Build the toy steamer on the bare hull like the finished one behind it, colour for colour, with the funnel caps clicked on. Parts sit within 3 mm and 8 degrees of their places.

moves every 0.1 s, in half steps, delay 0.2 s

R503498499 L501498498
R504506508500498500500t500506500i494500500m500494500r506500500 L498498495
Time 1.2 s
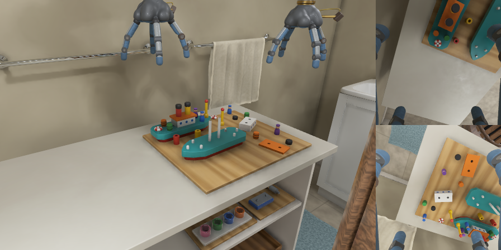C525 R601547494500600500402500479195t500390679i609500679m500609679r391500679e701488467 L471543482500600500598500521195t500610679i610500679m500390679r390500679e428461386

R502520524500496500500t500512500i489500500m500489500r511500500 L495498492
R501534543500494500500t500511500i489500500m500489500r511500500 L490498488
R502546563500490500500t500508500i489500500m500489500r511500500 L484498486
R503554573502488501500t500506500i489500500m500489500r511500500e475524510 L483498483
R502558575502488501500t500505500i489500500m500489500r511500500e472522511 L482498480
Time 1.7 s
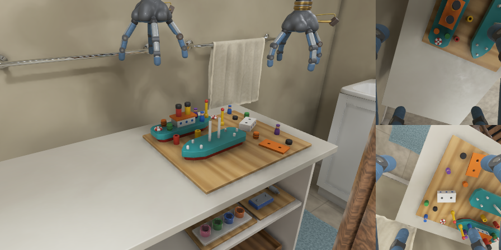C525 R601554504500600499404500474173t500403679i596500679m500596679r404500679e698492468 L468543479500600500598500521195t500610679i610500679m500390679r390500679e427461384

R504558576502490501500t500506500i489500500m500489500r511500500e470520512 L482498480
R502556575504490501500t500507500i489500500m500489500r511500500 L480498480
R502556575504488501500t500508500i489500500m500489500r511500500 L480498480
R502558575502488501500t500508500i489500500m500489500r511500500 L480498480
R504556576504488501500t500508500i489500500m500489500r511500500 L483498483
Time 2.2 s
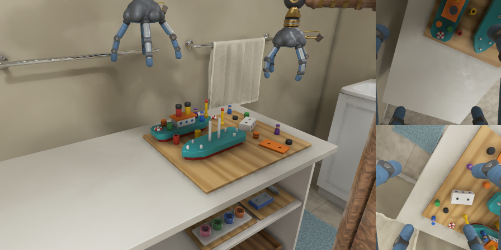C525 R601571525500600499407499463146t500414679i579500679m500579679r421500679e691498471 L463543475500600500598500521195t500610679i610500679m500390679r390500679e425461377

R503554573504488500500t500509500i489500500m500489500r511500500e452518514 L485498484
R503546561504492500500t500509500i488500500m500488500r512500500e455514513 L485498484
R501532543504494501500t500509500i488500500m500488500r512500500e462512511 L486498486
R502518524t500510500i488500500m500488500r512500500 L493498491
Rt500511500i487500500m500487500r513500500 L500498494
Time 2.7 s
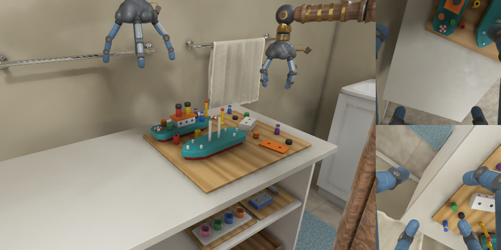C525 R601584543500600499411499455115t500428679i562500679m500562679r438500679e680503474 L458543471500600500598500521195t500610679i610500679m500390679r390500679e423461372

Rt500512500i487500500m500487500r513500500
R503498499t500513500i487500500m500487500r513500500
Rt500513500i487500500m500487500r513500500
Rt500513499i487500499m500487499r513500499
Rt500513499i487500499m500486499r514500499
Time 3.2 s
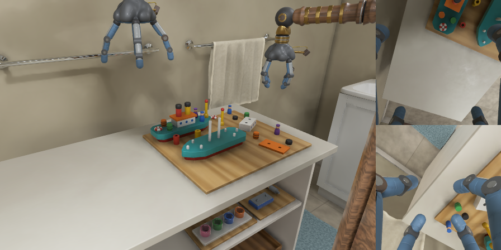C525 R601585544500600500411500454077t500447679i543500679m500543679r457500679e680503474 L457543470500600500598500521195t500610679i610500679m500390679r390500679e423461372

R501496496t500513500i488500500m500488500r512500500 L503496497
Rt500512500i495500500m500495500r505500500
Rt500512500i495500500m500496500r504500500 L503496497
Rt500502499i494500498m500494498r506500498
Rt500509495i482500492m500482492r518500492
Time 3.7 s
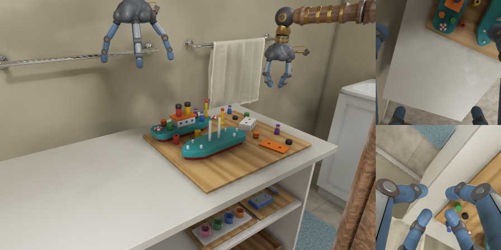C525 R601585544500600500411500454043t500467679i529500679m500529679r471500679e680503474 L457542470500600500598500521195t500610679i610500679m500390679r390500679e423460372

Rt500504500i500500501m500499500r501500500 B500500501
Rt500507498i493500497m500493497r507500497 B500500511
Rt500513495i484500491m500484491r516500491 B500500527
Rt500499502i506500502m500507503r493500503 B500500543
B500500555
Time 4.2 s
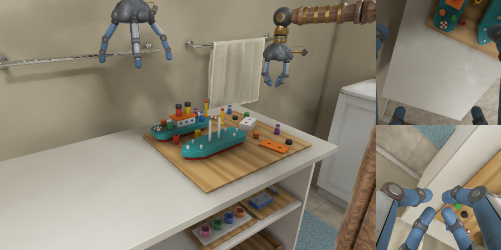C525 R594585544499600500413499451018t500477675i516500674m500515673r485500673e675503477 L453542465500600499597500525195t500610679i610500679m500390679r390500679e422460366

B500500562
Rt500498501m500506502r494500502 B500500565
B500500562
B500500554
B500500540
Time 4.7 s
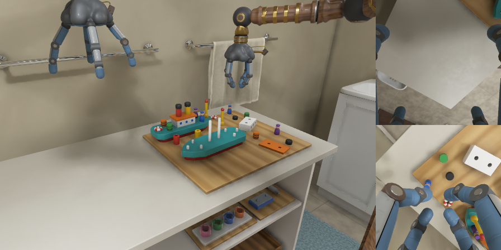C525 R546585539500600500426500433035t500473679i527500679m500527679r473500679e641503492 L427543430500600500589500546195t500610679i610500679m500390679r390500679e420460326

R506500500500500500500 B500500524
hold
hold
hold
hold
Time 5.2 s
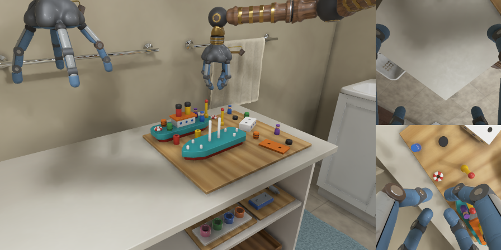C525 R531585535500600500432500427035t500473679i527500679m500527679r473500679e628503495 L420542417500600500585500553195t500610679i610500679m500390679r390500679e421460312

L501498496
hold
hold
hold
R503518499
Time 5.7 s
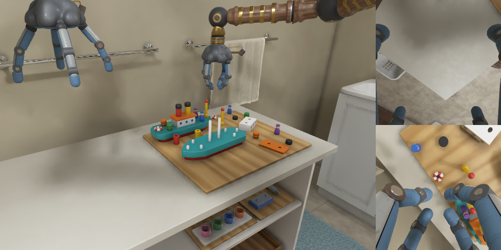C525 R530585534500600500432500427035t500473679i527500679m500527679r473500679e628503495 L420542417500600500585500553195t500610679i610500679m500390679r390500679e421460312

R503542499
R503570497
R503588499e479544488
R503598499e475546487
R503592499e474546484
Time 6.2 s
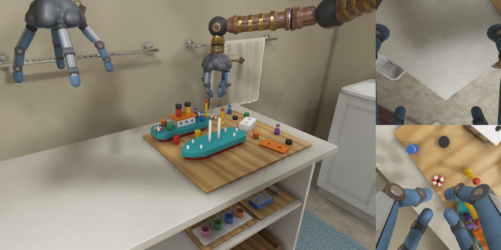C525 R530599534500600500432500427035t500473679i527500679m500527679r473500679e626511494 L420542417500600500585500553195t500610679i610500679m500390679r390500679e421460312

R503572497
R503550497
R503524499
R504506500
hold
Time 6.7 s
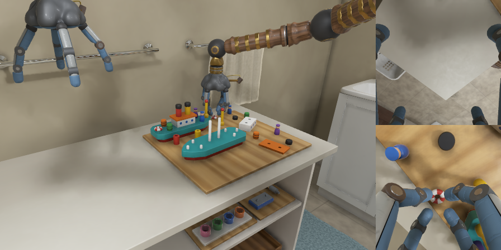C525 R530617534500600500432500427035t500473679i527500679m500527679r473500679e622519491 L420542417500600500585500553195t500610679i610500679m500390679r390500679e421460312

hold
R500510500
R499520502
R502522501
R503516499
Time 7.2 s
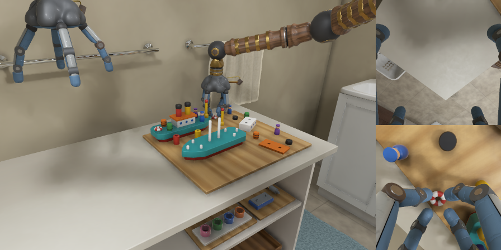C525 R530619534500600500432500427035t500473679i527500679m500527679r473500679e622521490 L420542417500600500585500553195t500610679i610500679m500390679r390500679e421460312

R503508499
hold
R503498499
hold
Rt500503500i498500500m500498500r503500500
Rt500505500i495500500m500495500r505500500
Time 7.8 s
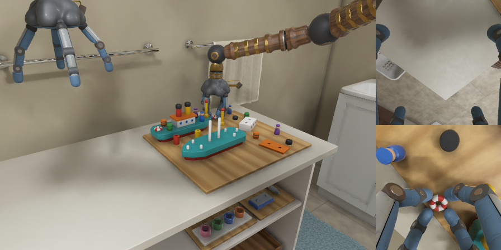C525 R530622534500600500432500427035t500473679i527500679m500527679r473500679e621522489 L420542417500600500585500553195t500610679i610500679m500390679r390500679e421460312

hold
Ri495500500m500495500r505500500
Rt500502499i497500498m500496498r504500498
Rt500505497i492500496m500492496r508500496
Rt500509495i488500493m500488493r512500493
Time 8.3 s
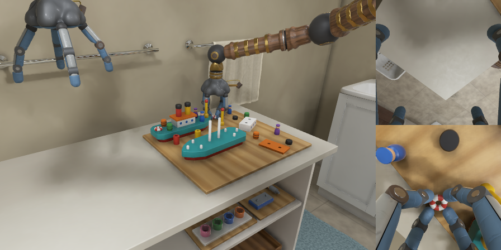C525 R530621534500600500432500427029t500476679i524500680m500524680r476500680e621522489 L420542417500600500585500553195t500610679i610500679m500390679r390500679e421460312

Rt500508496
R503496499i489501494
R503480499m499490495
R503460499r510499495
R503436499500504500500e501468513
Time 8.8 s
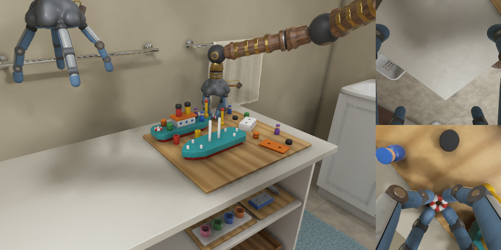C525 R530620534500600500432500427026t500477678i523499678m501523678r478500678e622521490 L420542417500600500585500553195t500610679i610500679m500390679r390500679e421460312

R503418497500508500500e506454517
R505406491500508500500
R508408477498508499500
R518432451498508499500
R525460426498508499500
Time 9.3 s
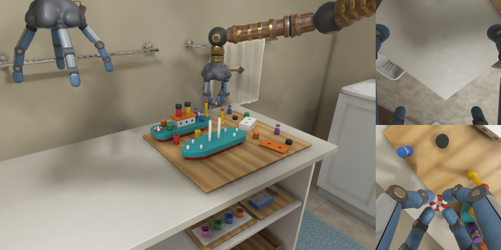C525 R531599532500600501427500431026t500477678i523499678m501523678r478500678e628511494 L420542417500600500585500553195t500610679i610500679m500390679r390500679e421460312

R531492409498510499500e546508498
R531512405498510499500e541516494
R531520405498508499500e535522492
R531522405498508499500e534528489
R531522405497508501500e532528488
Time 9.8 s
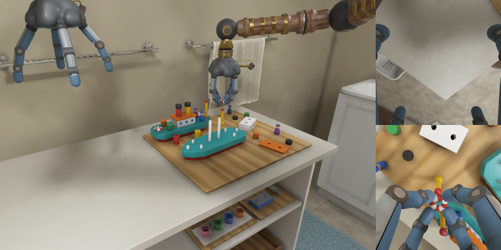C525 R538596509500600501422501438026t500477678i523499678m501523678r477500678e641512493 L420542417500600500585500553195t500610679i610500679m500390679r390500679e421460312

R531522405497508501500i489503495m498490495r510498495
R529520409498510499500
R527518414498508499500
R523514432498504499500
R517510453e504510495
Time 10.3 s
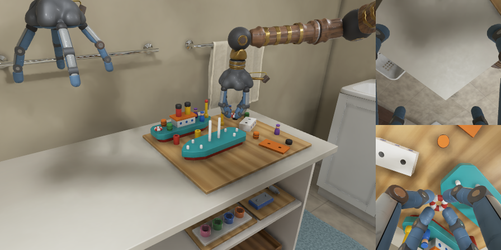C525 R546602485499600501417500444026t500477678i523500678m500523678r477499678e650520489 L420542417500600500585500553195t500610679i610500679m500390679r390500679e421460312

R509504476
R505502493498500499500
R503500499
hold
R503500499i489501495
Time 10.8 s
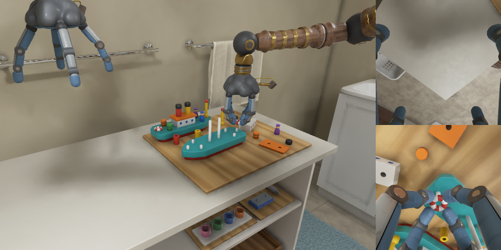C525 R548603478500600500417500445026t500477678i523500678m500523678r477499678e651522489 L420542417500600500585500553195t500610679i610500679m500390679r390500679e421460313

R502514501500506500500
R502530501500512500500
R500530500
R502520501
R503518499
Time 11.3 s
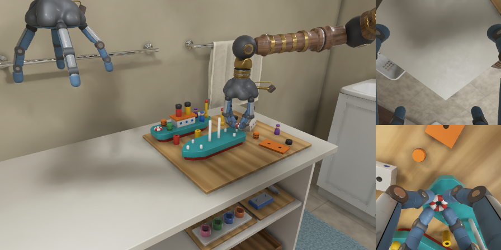C525 R548608479500600500414500449026t500477678i523500678m500523678r477499678e651525487 L420542417500600500585500553195t500610679i610500679m500390679r390500679e421460313

R503518499
R503512499
hold
Ri491499495m501491495r509501495
hold
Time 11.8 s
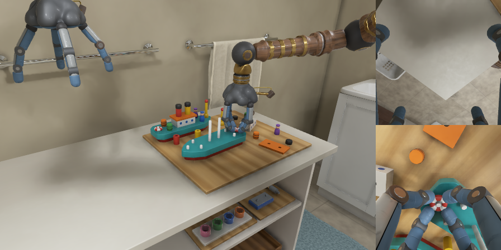C525 R548612479500600500414500449025t500478678i522501678m499522678r478498678e651527487 L420542417500600500585500553195t500610679i610500679m500390679r390500679e421460313

Rt500505498i493498497m501493497r507501497
Rt500502499i498500499m500498499r502500499
Rt500499500i500501500m500501500r499500500
Rt500499500i501500500m500501500r499500500
Rt500498500i502500500m500502500r498500500
Rt500498500i502500500r498500500
Rm500502500
Ri502500500m500501500
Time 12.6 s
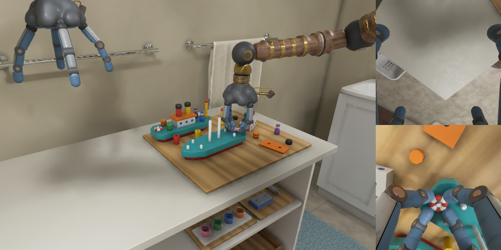C525 R548612479500600500414500449031t500475678i524501678m499525678r475498678e651527487 L420542417500600500585500553195t500610679i610500679m500390679r390500679e421460313

R503496499r498500500
R503480499500498500500
R510464502500494500500t500499500
R540470506500482500500i501499501m501501501r499501501e534470506
R571488511500470500500t500498500e562468499
R586508515500464500500m501501501e574474491
R584524514500466500500m500501500r500501500e569482485
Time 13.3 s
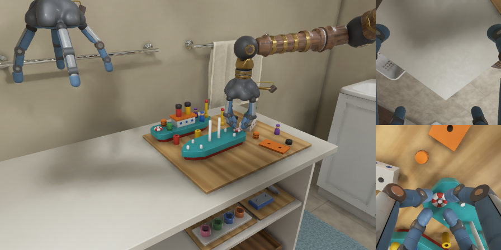C525 R553607480500600500419500441033t500474678i527501678m499526678r473499678e659521487 L420543417500600500585500553195t500610679i610500679m500390679r390500679e421460313

R560534511498474499500
R532534505498482499500
R513522500
R504506500
hold
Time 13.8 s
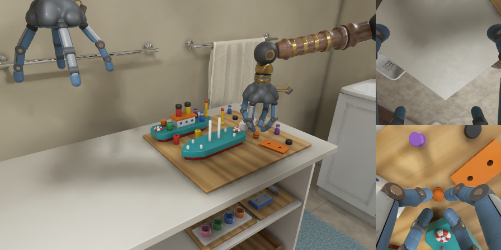C525 R569614483500600500436500423035t500473678i527500679m500527679r473500679e670519484 L420542417500600500585500553195t500610679i610500679m500390679r390500679e421460313

hold
R501512498
R498524499
R498524499
R501516498
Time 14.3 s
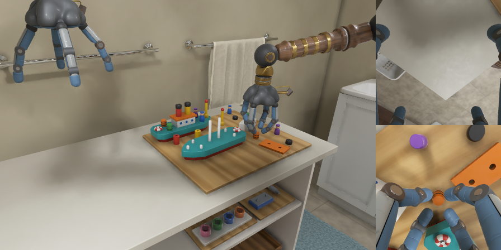C525 R569616483500600500436500423035t500473678i527500679m500527679r473500679e670521484 L420542417500600500585500553195t500610679i610500679m500390679r390500679e421460313

R503508499
hold
R503500499
hold
Rt500502500i497500500m500498500r502500500
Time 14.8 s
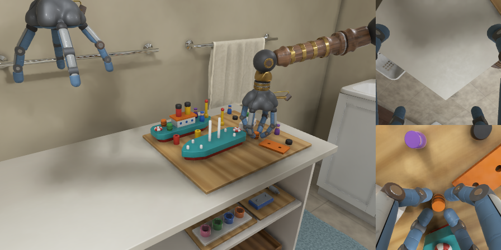C525 R568619483500600500436500423035t500473678i527500679m500527679r473500679e669522484 L420542417500600500585500553195t500610679i610500679m500390679r390500679e421460313

Rt500504500i495500500m500496500r504500500
Ri495500500m500496500r504500500
Rt500504500i495500500m500495500r505500500
Rt500504500i495500500m500495500r505500500
Rt500504500i494500500m500495500r505500500
Rt500504501i494500500m500495500r505500500
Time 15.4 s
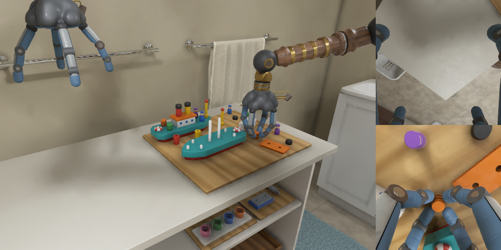C525 R568619483500600500436500423025t500478678i521500679m500523679r478500679e669522484 L420542417500600500585500553195t500610679i610500679m500390679r390500679e421460313

Rt500504500i499500499m500495500r501500500
Rt500501499i495500497m500497498r504500498
Rt500504497i490500495m500492495r509500495
Rt500507495i486500493m500488493r513500493
hold
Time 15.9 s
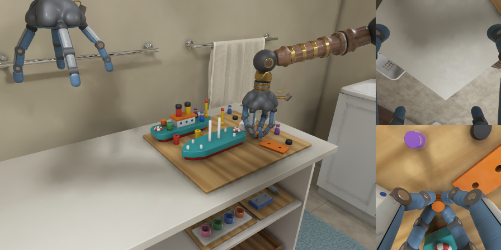C525 R568619483500600500436500423019t500480679i518500679m500519679r480500679e669522484 L420542417500600500585500553195t500610679i610500679m500390679r390500679e421460313

R503496499
R503482499
R499464497
R483448489500506500500
R462442475500512500500
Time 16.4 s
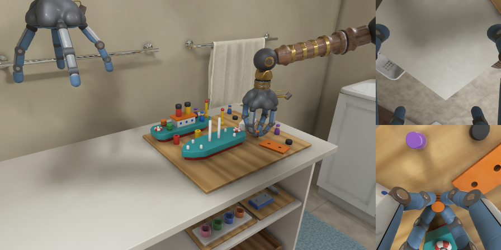C525 R568615483500600500436500423018t500481678i518500679m500518679r481500679e670520484 L420542417500600500585500553195t500610679i610500679m500390679r390500679e421460313

R443450464500514500500e441496521
R429462457500514500500e426504522
R424472457500514500500e419510517
R430476459500514500500e421512511
R447482465500510500500e438510507
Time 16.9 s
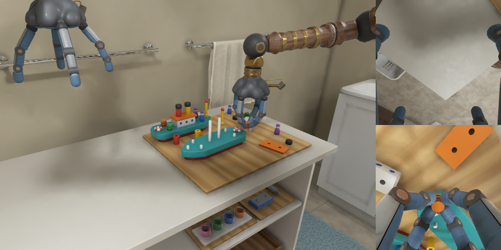C525 R552604474500600500427500432018t500481678i518500679m500518679r481499679e655520489 L420542417500600500585500553195t500610679i610500679m500390679r390500679e421460313

R464488476499506502500e458508504
R483494487
hold
hold
hold
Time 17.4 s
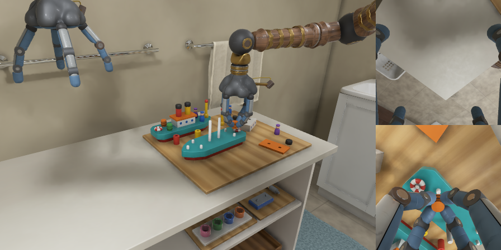C525 R543601468500600500423500436018t500481678i518500679m500518679r481499679e645521490 L420542417500600500585500553195t500610679i610500679m500390679r390500679e421460313

R503514499
R505530498
R505530498
R504520500
R503518499
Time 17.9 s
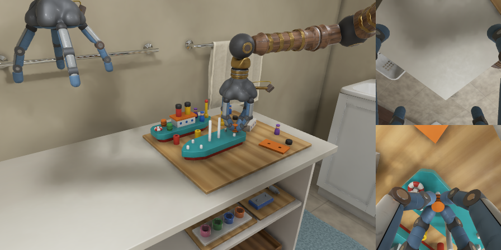C525 R543606468500600500423500436018t500481678i518500679m500518679r481499679e645524489 L420542417500600500585500553195t500610679i610500679m500390679r390500679e421460313

R503518499
R503510499i488499493m501490494r513501493
R502502501
hold
R503500499
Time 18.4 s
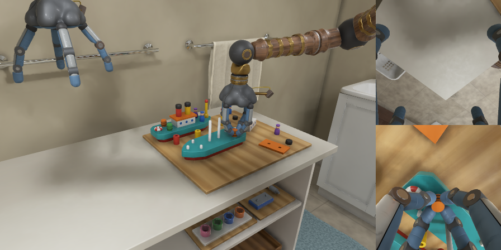C525 R543609468500600500423500436017t500481678i518500679m500518678r481500679e645526488 L420542417500600500585500553195t500610679i610500679m500390679r390500679e421460313

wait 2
Rt500503498i494500497m500495497r506500497
Rt500500501i499500500m500499500r501500500
Rt500499500i501500500m500501500r499500500
Rt500498500i502500500m500502500r498500500
Rt500498499i502500499m500502499r498500499
hold
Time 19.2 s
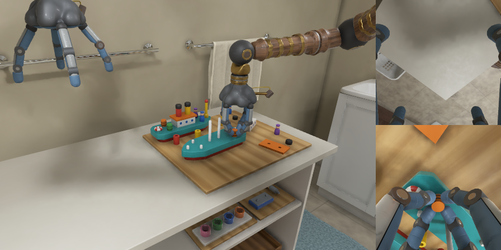C525 R543609468500600500423500436021t500479678i520500679m500520679r479500679e645526488 L420542417500600500585500553195t500610679i610500679m500390679r390500679e421460313

Ri501500500m500501500r499500500
Ri503500500r499500500
R503486499t500499501m500502501
R503468499r499500500
R510460519
R523468553
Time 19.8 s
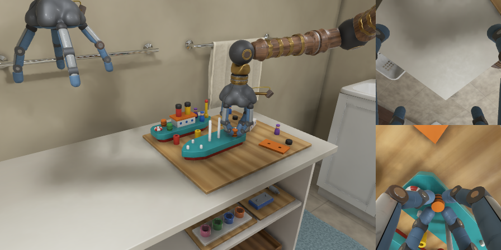C525 R543608468500600500423500436025t500478678i523500678m500522678r478500678e645525488 L420542417500600500585500553195t500610679i610500679m500390679r390500679e421460313

R534484581e534470506
R540502594e538478501
R541514598e535486498
R541518598e529488498
R541518596
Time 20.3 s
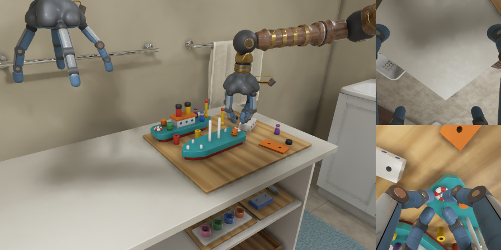C525 R550603486500600499423500436026t500477679i523500679m500523679r477500679e655519489 L420542417500600500585500553195t500610679i610500679m500390679r390500679e421460313

R541518596
R541516596
R541516598
R541518596
R540518594e494492504
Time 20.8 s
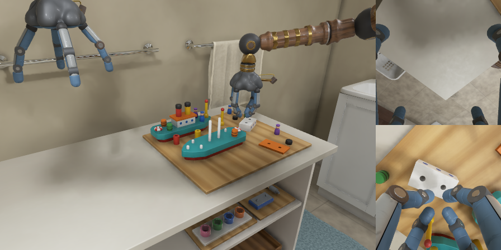C525 R561609513500600499423499436026t500477679i523500679m500523679r477500679e661517488 L420542417500600500585500553195t500610679i610500679m500390679r390500679e421460312

R533514583e487494506
R526508563
R515506535
R506500513
R503498499
